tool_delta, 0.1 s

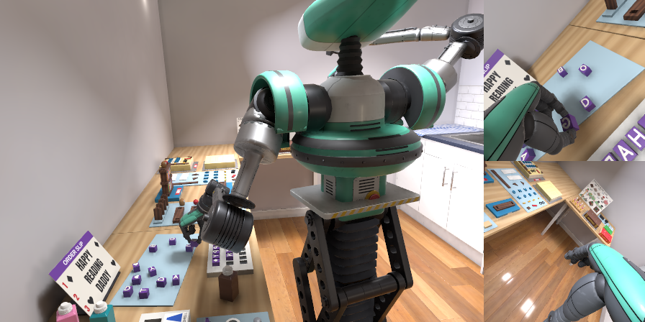R 381 80 1283, 0 100 0, -30 0 95, 96, tips 15 -12 123, 21 106 124, 4 106 125, -13 107 122, -28 104 102. L -196 532 973, 0 100 1, 98 0 -21, 10, tips 15 -30 124, 15 -64 125, 7 -45 63, -10 -41 56, -22 -41 51. Base. Camera 606, -1 25 97, 100 5 0

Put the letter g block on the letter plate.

R500500500 L482564501499499485490t501490497i502510497m500500500r499499499l500501500 B500500500
